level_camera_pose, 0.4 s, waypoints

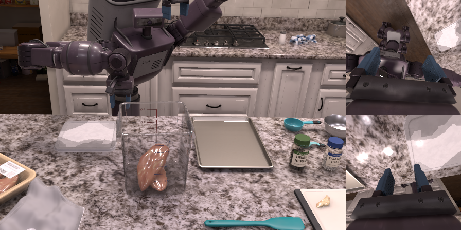R -175 625 1313, 0 100 0, -100 0 4, 46. L 22 348 1606, 0 100 0, -68 0 -74, 94. Camera 782, 1 45 89, 100 -3 0
R456656578500600500400500504046 L505587652500600500432500426094

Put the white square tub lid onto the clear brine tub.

R450682584500600500400500495046
